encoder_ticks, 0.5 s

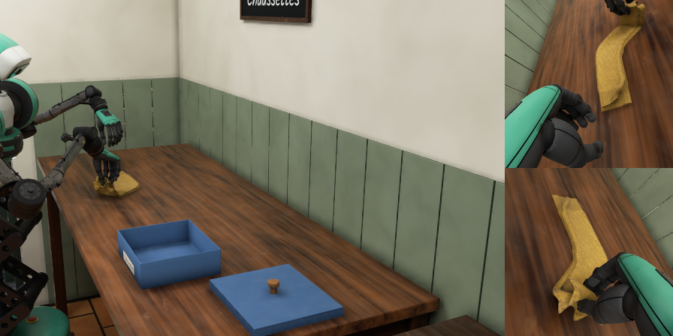R joints 50 27 -51 121 50 -81 6, 412 37 62, 0 0 -100, 46 89 0, 2, tips 16 39 125, 22 56 126, 4 56 126, -12 49 121, -28 51 109. L joints -17 57 47 119 94 -88 -38, 372 401 120, 0 1 -100, -68 73 1, 28, tips 15 -25 124, 21 -68 125, 4 -68 125, -12 -69 121, -28 -71 109. Torso joints 201. Base. Camera 753 -1989 661, 9 96 -27, 100 -9 1
2622,2356,1463,3426,2614,1127,2121,2,16,39,125,22,56,126,4,56,126,-12,49,121,-28,51,109,1855,2691,2588,3405,3116,1043,1611,28,15,-25,124,21,-68,125,4,-68,125,-12,-69,121,-28,-71,109,201,0,0,2048

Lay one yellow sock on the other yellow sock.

2778,2156,1438,3241,2712,1071,2025,0,16,54,120,21,48,123,5,52,124,-12,49,121,-28,50,109,1855,2691,2587,3404,3116,1043,1611,28,15,-25,125,21,-69,126,4,-68,125,-12,-69,121,-28,-71,109,201,0,0,2048
